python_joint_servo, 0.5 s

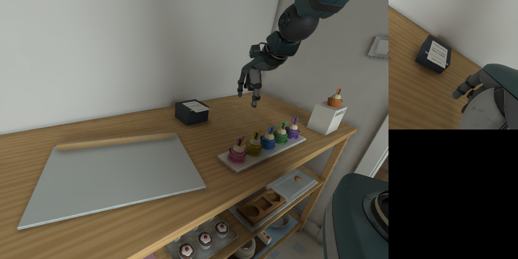R joints 50 3 131 9 0, 362 -333 1030, 0 0 -100, 65 -76 0, 51, tips 15 2 124, 15 91 125, 7 44 75. Torso joints 636. Base. Camera 268 265 1213, 36 -81 -47, -90 -44 7
arm.servo_j([0.868, 0.049, 2.288, 0.156, 0.002])
arm.gripper.move(0.051)
arm.move_thumb(0.015, 0.002, 0.124)
arm.move_index(0.015, 0.091, 0.125)
arm.move_middle(0.007, 0.044, 0.075)
torso.move(0.636)
base.move(0.000, 0.000, 0.000)

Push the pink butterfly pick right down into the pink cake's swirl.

finish()
